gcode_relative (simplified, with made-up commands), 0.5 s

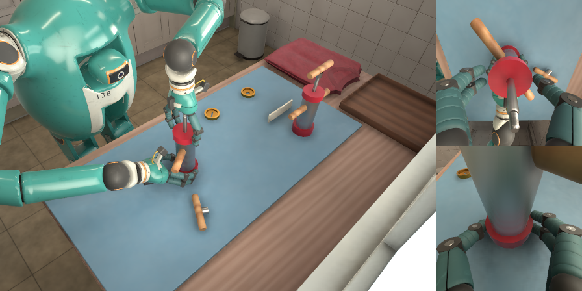R 468 -51 894, 25 84 -48, 96 -28 1, 66, tips 0 -42 145, 12 42 147, -12 41 147. L 471 -43 1038, 1 -1 -100, 97 -26 1, 77, tips 0 48 145, 12 -46 147, -12 -46 146. Base. Camera 893 -536 1683, -36 57 -73, 82 57 4

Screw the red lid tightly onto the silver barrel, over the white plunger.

T1 G91 G1 X0.0 Y0.0 Z0.0 A0.0 B0.0 C0.0 S51.1
T2 G91 G1 X-0.5 Y0.5 Z0.6 A-0.1 B0.9 C60.6 S77.9
